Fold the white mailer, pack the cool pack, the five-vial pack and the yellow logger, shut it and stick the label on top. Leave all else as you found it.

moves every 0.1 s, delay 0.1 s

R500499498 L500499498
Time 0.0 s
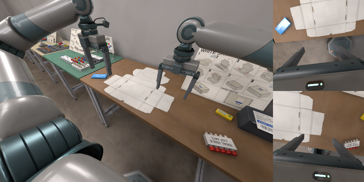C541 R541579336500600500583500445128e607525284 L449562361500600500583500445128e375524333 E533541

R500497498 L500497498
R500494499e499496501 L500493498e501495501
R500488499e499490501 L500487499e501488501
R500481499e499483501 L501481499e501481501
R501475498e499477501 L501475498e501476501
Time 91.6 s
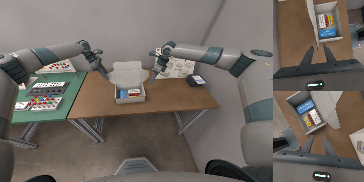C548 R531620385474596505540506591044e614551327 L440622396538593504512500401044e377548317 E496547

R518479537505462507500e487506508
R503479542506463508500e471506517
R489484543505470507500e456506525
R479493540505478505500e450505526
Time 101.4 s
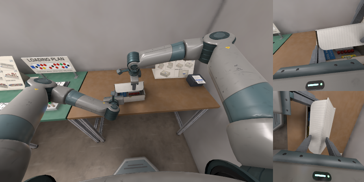C548 R492623376496594533489466594064e576539341 L456637374488537592599500513002e388578320 E496547

R501496494e501494499
R502489486e503489498 L501498498500501499520
R502481483 L501498498
R502478483 L501498496
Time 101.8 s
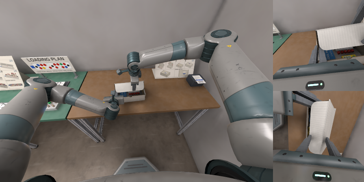C548 R492621373496594534489466593064e577535341 L456636374488537592599499513022e387577319 E496547

R502483489 L502495486
R501491494 L503490476e502502500
L504486466e503502501
L503484463e503502501
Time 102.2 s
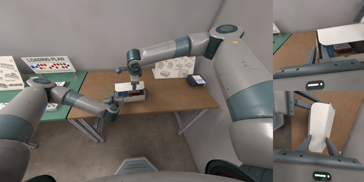C548 R493617370496594534489466593064e578533340 L457634368489537592599499512022e387578319 E496547

L489485469498500499500e486494494
L471487482494500498500e464481483
L455491504484502495500e436456467
L449494523475504492500e422447451
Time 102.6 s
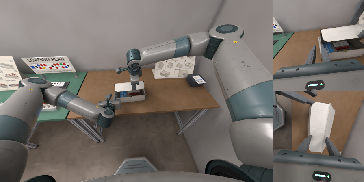C548 R492617370496594534489466593064e577533340 L450630361490543590599498512022e378573315 E496547

L457498541469505489500e431444452
L470501553467506487500e458448467
L484502560468506487540
L492502561471506487540
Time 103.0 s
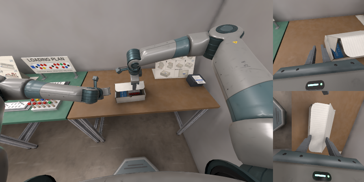C548 R493617371496594534489466593064e578533341 L438632377501572569599490508029e362556304 E496547

Re499502500 L495502559473505487540e514476514
L500502556475505488500e523498522
L509503550476504489500e533514529
L518506544476505489500
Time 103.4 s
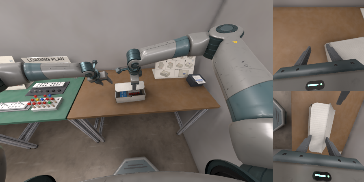C548 R493617370496594534489466593064e578533340 L437633396515589544598480508069e367552309 E496547

L527509537476505489500
L536510527477505489500
L543510518478505490500
L549510511480504491500
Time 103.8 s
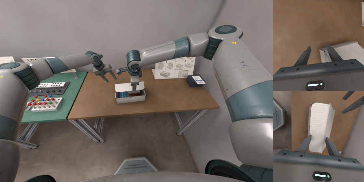C548 R493618370496594534489466593064e578533340 L446638407528594517595470509069e385559321 E496547

L556511509486503493500
L561511508
L559512507
L553512505500500501500e551509514
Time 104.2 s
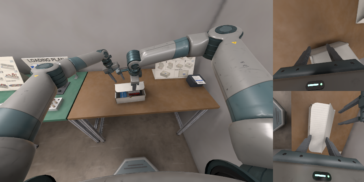C548 R492618370496594534489466593064e577533340 L465642410535594504593465511069e406565330 E496547

L546519498e539511509
L541526489e527514505
L528524483e510513501
L516516481
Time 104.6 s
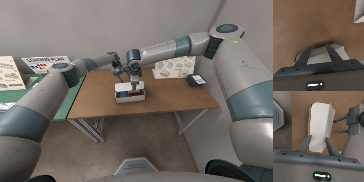C548 R492617370496594534489466593064e577533340 L479648408533594504594466511069e415567332 E496547

L506506486
hold
L500500495
hold
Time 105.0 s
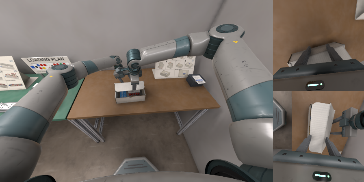C548 R492617370496594534489466593064e578533340 L481650405534594505593466511069e413567331 E496547

hold
hold
R500510504
R499520509
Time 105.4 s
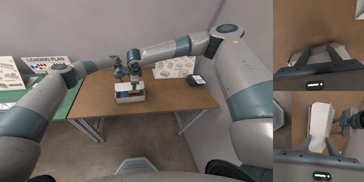C548 R492617370496594534489466593064e578533340 L480650405534594505593466511069e412567331 E496547

R498527515
R498527517
R498525515
R499524509
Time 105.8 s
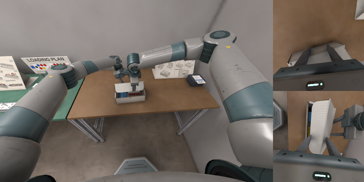C548 R492626376496594534489466593064e576539341 L480650405534594505593466511069e412567331 E496547

R500525503
R501526498
R501525493
R502524490499500500500
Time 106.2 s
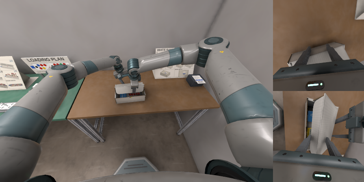C548 R492633376496594535489465593066e575545342 L480650405534594505593466511069e412568332 E496547

R502520486493500499500
R502516484486500499510
R502513483482500498500
R502513484483500498512e494508501
